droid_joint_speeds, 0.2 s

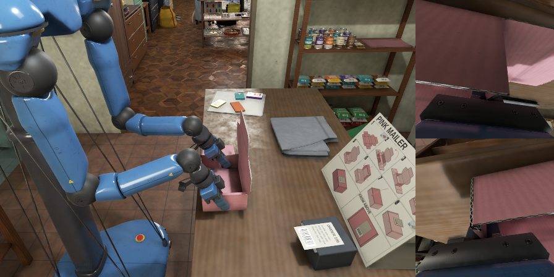R joints -14 -2 107 -5 -77 10, 521 -128 829, 49 3 -87, -6 100 0, 13. L joints -22 0 103 -15 -71 26, 533 93 826, 57 3 -82, -6 100 0, 7. Torso joints 673. Base. Camera 504 -820 1571, -4 83 -56, 100 3 -2

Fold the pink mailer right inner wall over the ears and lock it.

[0.00, 0.00, 0.00, 0.00, 0.00, 0.00, 1.00, 0.00, 0.00, 0.00, 0.00, 0.00, 0.00, 1.00, 0.000, 0.000, 0.000, 0.00]
